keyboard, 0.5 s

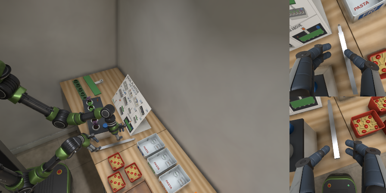R -202 1120 614, 62 76 19, 29 1 -96, 37, tips 0 -28 146, 12 26 147, -12 26 147. L -49 1101 700, 38 90 22, 5 22 -98, 31, tips 0 24 145, 12 -24 146, -12 -23 147. Base. Camera 1221, 8 71 70, 99 -11 0

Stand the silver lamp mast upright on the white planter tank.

R> x1 L> d4 f22 s10 k10 q12 j12 x1
